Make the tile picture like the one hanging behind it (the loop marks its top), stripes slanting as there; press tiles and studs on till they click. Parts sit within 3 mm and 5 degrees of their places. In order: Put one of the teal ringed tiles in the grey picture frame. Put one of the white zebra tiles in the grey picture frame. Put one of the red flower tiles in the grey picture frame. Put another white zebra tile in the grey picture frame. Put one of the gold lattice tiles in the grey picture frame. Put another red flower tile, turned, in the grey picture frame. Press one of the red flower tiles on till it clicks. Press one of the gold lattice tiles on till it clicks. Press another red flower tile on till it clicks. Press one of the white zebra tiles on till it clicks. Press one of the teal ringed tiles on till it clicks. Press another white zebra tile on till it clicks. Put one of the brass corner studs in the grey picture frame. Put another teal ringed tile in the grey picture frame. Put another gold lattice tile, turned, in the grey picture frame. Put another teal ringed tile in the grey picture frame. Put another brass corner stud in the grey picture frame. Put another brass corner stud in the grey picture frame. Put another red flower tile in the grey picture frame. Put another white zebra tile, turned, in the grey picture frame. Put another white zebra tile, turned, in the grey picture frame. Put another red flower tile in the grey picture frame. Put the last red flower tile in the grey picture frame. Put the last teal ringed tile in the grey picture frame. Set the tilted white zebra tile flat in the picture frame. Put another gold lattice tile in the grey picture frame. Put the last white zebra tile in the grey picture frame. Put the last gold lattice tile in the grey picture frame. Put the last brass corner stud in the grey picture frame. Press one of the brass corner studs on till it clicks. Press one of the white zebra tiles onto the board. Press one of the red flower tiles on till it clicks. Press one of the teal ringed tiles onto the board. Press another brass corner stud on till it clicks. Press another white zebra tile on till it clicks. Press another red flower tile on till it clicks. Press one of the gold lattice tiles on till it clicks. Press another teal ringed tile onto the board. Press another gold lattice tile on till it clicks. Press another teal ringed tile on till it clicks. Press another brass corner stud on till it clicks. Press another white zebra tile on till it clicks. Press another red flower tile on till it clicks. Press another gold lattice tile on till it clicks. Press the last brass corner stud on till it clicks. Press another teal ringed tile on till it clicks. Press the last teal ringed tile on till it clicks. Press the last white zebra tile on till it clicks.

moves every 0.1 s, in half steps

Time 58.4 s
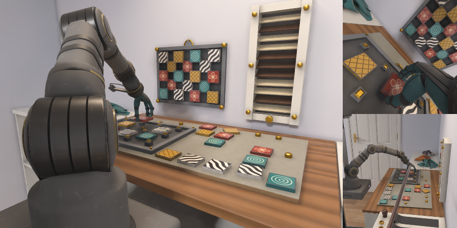C512 R471551473501600500555499583051t512506604i518569605m503570605e456483374

hold
hold
hold
R501514502
R501528502
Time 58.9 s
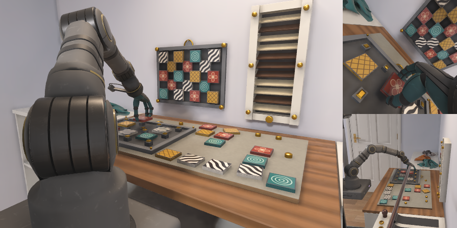C512 R470551473501600501555499584051t512506604i518569605m503570605e456483374

R499542503
R501546502
R501540502
R502530499
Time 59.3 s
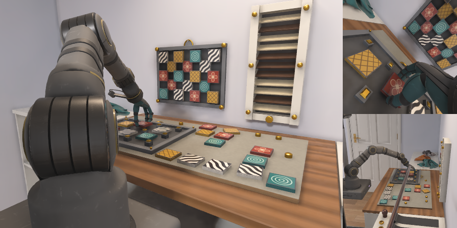C512 R470557474501600501555499584051t512506604i518569605m503570605e455486376

R502518499
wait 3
Rt501512500i500493500m500496500
R502500499t500504500i500498500m500499500
Rt500499500i500501500m500501500
R502496499t500499500i500501500m500501500
